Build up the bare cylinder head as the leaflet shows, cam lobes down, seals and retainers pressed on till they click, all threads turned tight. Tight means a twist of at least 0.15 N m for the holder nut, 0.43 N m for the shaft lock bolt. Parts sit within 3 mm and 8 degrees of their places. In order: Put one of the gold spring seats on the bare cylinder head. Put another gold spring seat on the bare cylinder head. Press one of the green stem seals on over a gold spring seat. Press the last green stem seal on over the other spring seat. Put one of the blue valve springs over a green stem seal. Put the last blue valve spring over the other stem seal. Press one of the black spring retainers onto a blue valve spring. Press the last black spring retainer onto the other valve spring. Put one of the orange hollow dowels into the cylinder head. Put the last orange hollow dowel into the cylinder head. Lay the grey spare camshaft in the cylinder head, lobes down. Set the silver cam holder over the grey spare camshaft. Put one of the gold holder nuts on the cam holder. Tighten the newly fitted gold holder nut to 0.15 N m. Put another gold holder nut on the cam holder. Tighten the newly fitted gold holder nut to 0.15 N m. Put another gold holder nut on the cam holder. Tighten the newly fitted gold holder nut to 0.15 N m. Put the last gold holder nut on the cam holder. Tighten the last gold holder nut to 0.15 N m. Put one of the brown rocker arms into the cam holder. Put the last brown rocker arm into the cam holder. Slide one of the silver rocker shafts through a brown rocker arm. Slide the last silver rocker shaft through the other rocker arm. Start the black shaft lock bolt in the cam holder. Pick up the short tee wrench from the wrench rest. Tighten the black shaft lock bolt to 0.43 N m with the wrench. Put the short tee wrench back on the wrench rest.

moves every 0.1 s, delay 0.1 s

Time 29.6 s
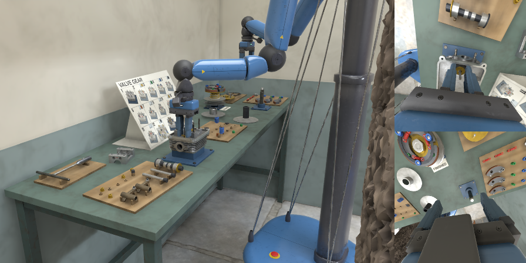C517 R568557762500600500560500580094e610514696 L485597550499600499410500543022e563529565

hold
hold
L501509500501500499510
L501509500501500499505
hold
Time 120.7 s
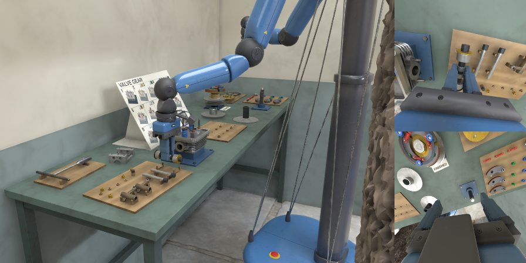C517 R567557761500600500560500580094e610514696 L472605524500600500450500414017e542523554

L505445511500499499500
L506452516
L508463521500499500500
L512475529500498500500
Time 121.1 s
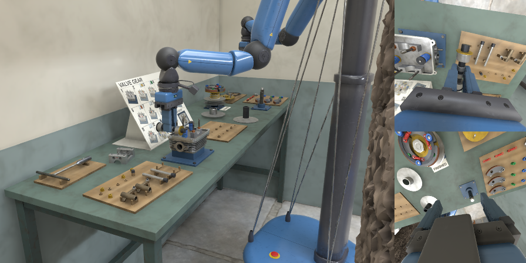C517 R568557761500600500560500580094e610514696 L474583530500600500451499413017e549526558

L516485538501497500500
L519493545501497500500
L521497550500497500500
L519499546500497500500
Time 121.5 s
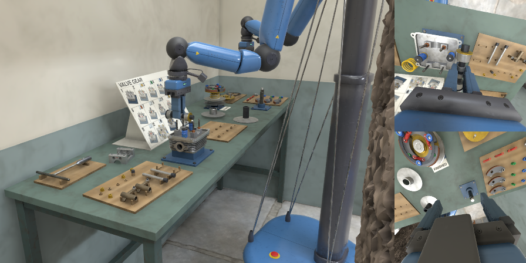C517 R568557761500600500560500580094e610514696 L482577547500600500454500411017e558528564

L515501536
L509507523501499499500
L504514512
L502519505500499500500
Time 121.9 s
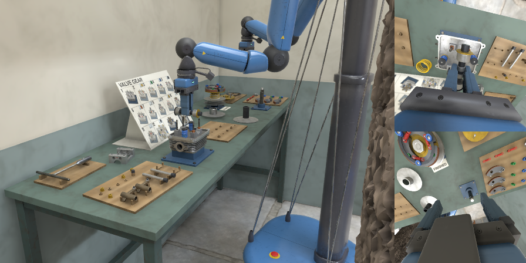C517 R568557762500600500560500580094e610514696 L488580562500600500457500410017e567529567

L501520501
L500515500
L500506500
hold
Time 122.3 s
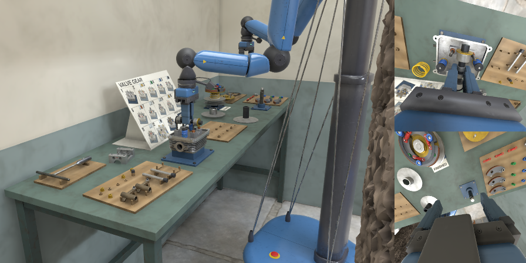C517 R568557761500600500560500580094e610514696 L488588562500600500457500410017e568529567

hold
hold
L500499500
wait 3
L501505500500501500500
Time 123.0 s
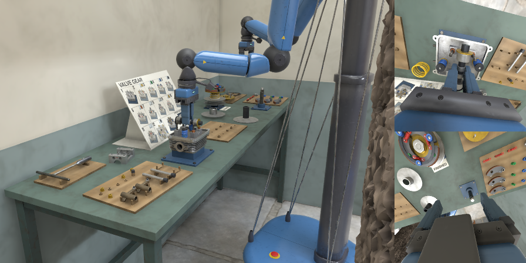C517 R568557761500600500560500580094e610514696 L488588562500600500457500410017e568529567

L501512500
L501514500
L501512500
L501508500
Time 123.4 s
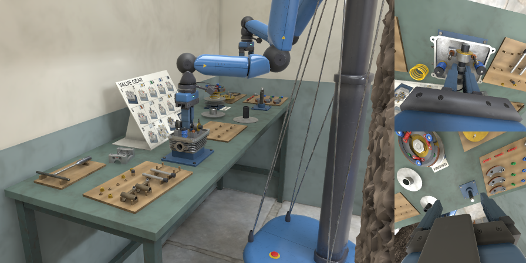C517 R568557761500600500560500580094e610514696 L488592562500600500457500410017e568529567

L501505500
hold
L500500500
hold
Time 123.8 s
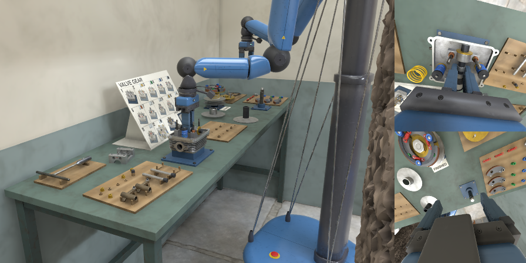C517 R568557762500600500560500580094e610514696 L488595562500600500457500410017e568529567

hold
L500501500500500500510
L500501500500500500508
hold
hold
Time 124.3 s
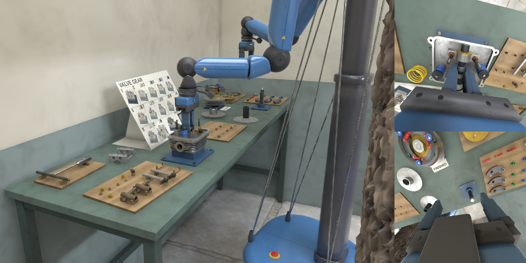C517 R568557761500600500560500580094e610514696 L488595562500600500457500410017e568529567

hold
hold
L500496500
L501490500
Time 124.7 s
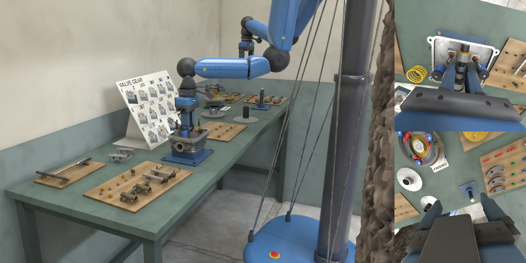C517 R568557761500600500560500580094e610514696 L488595562500600500457500410025e568529567

L501482500
L500475500
L500472500
L500475500
